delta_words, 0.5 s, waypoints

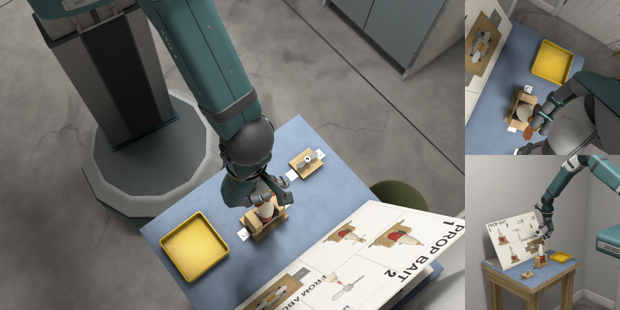R 43 836 273, 57 80 18, -76 60 -24, 21, tips 15 8 124, 20 43 118, 5 44 117. Camera 1022, -2 92 39, 100 2 0

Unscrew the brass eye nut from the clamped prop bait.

R right 7 down 1 away 4 ccw 59 close 2t500500500i500498499m501500498
